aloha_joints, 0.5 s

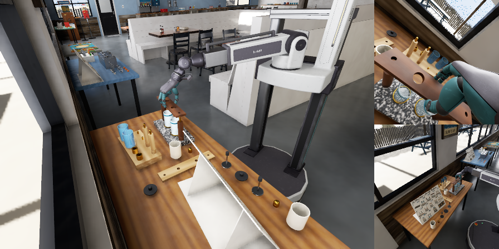R joints 38 83 99 16 -49 -26, 612 -378 198, 1 0 -100, 95 -32 1, 50, tips 16 13 122, 24 78 123, 7 78 123, -8 28 65, -17 31 56. Torso joints 707. Base. Camera 1251 397 683, -60 -60 -53, -69 72 -4
[0.667, 1.452, 0.099, 0.272, -0.847, -0.456, 0.54, 0.016, 0.013, 0.122, 0.024, 0.078, 0.123, 0.007, 0.078, 0.123, -0.008, 0.028, 0.065, -0.017, 0.031, 0.056, 0.707, 0.000, 0.000, 0.000]

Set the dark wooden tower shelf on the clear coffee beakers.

[0.665, 1.432, 0.098, 0.267, -0.823, -0.465, 0.39, 0.016, 0.036, 0.116, 0.023, 0.064, 0.122, 0.006, 0.066, 0.120, -0.008, 0.028, 0.063, -0.016, 0.031, 0.058, 0.707, 0.000, 0.000, 0.000]
